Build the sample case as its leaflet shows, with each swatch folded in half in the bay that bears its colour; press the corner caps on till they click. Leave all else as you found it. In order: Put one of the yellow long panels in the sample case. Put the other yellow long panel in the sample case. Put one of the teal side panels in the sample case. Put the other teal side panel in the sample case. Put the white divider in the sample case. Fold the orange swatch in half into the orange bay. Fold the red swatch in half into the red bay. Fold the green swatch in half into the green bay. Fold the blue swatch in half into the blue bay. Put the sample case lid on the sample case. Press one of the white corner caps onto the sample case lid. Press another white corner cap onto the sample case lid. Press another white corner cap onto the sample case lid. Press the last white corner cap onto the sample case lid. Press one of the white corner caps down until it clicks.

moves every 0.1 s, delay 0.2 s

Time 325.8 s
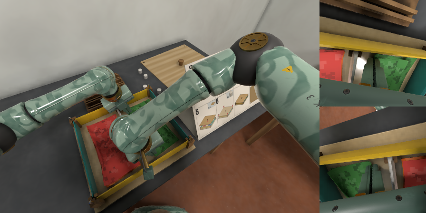C552 R494624293522597513418525449003e542536305 L466625340522597513583475550003e399574285 E500552

R506491503499500501500 L506491503499501502500
R508489504 L508489504499500502500
R509487505498501502500 L510487505499500503500
R509487506498501502500 L510487505498500503500
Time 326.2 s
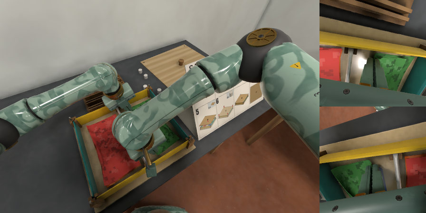C552 R496621294521597513418524448003e545534305 L468622341520597512584477549003e400573287 E500552

R510488505498500503500 L510487505498500503500
R510488505498500503500 L509487505498500503500
R510487506498500503500 L510487505498500503500
R510488506498500503500 L510487506498500503500
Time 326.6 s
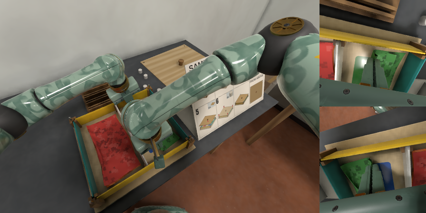C552 R500616297517598510417519448003e552531306 L472617343516598509585482550003e406569292 E500552

R510488505498500503500 L510488506498500503500
R510488506498500503500 L510488505498500503500
R510488506498500503500 L510488505498500503500
R510489505498500503500 L510487506498500504500
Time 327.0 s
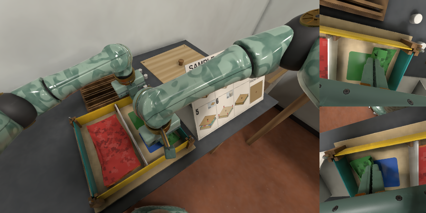C552 R504611299512599507416514448003e562528306 L476612345511599506586487550003e412565297 E500552

R510489505498500503500 L510488506498500504500
R510488506498500503500 L510488505498500503500
R510488506498500503500 L511488505498500503500
R511489506498500503500 L510489506499500504500
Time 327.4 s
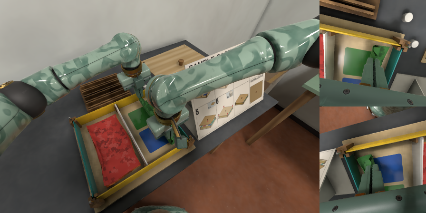C552 R508606302507600504415508447003e570526305 L480607348506600503586494551003e419559301 E500552

R511491506498500503500 L510490505499500503500
R509492505498500503500 L509491505499500502500
R506493503 L507493503499500502500
R504495502499500501500 L504495502499500502500
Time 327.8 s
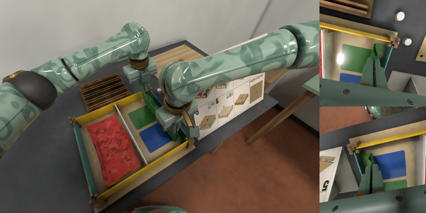C552 R512602305503600501415503447003e579525304 L484603350501600500586499551003e427555304 E500552

R502498501 L502497501
R501499500
hold
hold
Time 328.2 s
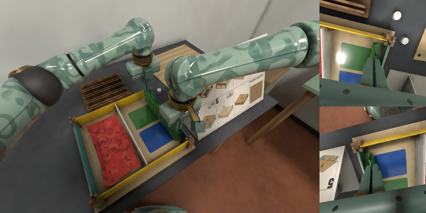C552 R514600306501600499415501447003e583525302 L486601352499600499586501551003e431552305 E500552

hold
hold
hold
hold
hold
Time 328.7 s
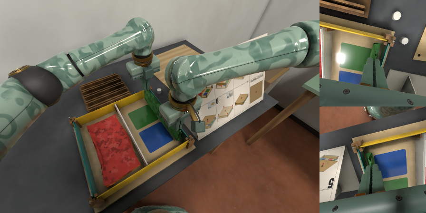C552 R514600306501600499415501447003e583524302 L486601352499600499586501551003e431552305 E500552

hold
R498502498 L498501498
R496504497501501500500 L496503497501500499500
R493505495502501499500 L494506496501500498500
R491506494502500498500 L492508495501500497500
R490508494502500498500e485505504 L491509494502500497500
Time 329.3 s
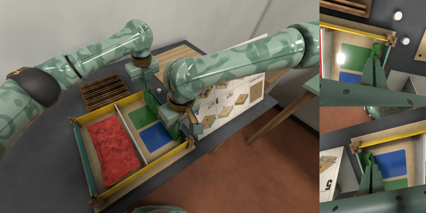C552 R513601305501600500415501448003e582525303 L485602351500600500586500551003e429553305 E500552

R490509494502500498500e484506504 L490508494502500497500
R490509494502500498500e482504504 L490509494502500497500
R491510494502500497500e482504504 L491510494502500497500
R491510494502500497500 L491510494502500497500
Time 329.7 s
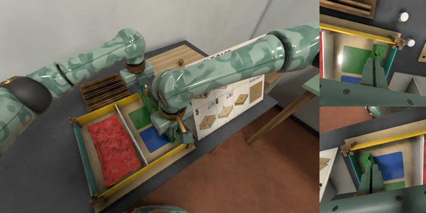C552 R509605303505600503415506448003e575527305 L481606349505600503586495551003e423557303 E500552

R491509493502500497500 L491509494502500496500
R491509493502500497500 L491510494502500496500
R491510494502500497500 L490510494502500497500
R491511494502500497500 L491510494501500497500
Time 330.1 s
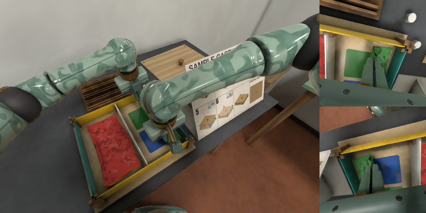C552 R505609300510599506415511448003e567528306 L477610346510599506586488551003e415562300 E500552

R491510494502500497500 L491510494501500497500
R491510494502500497500 L491511494502500497500
R491510494502500497500 L491510495502500497500
R491510494502500497500 L492510495502500498500
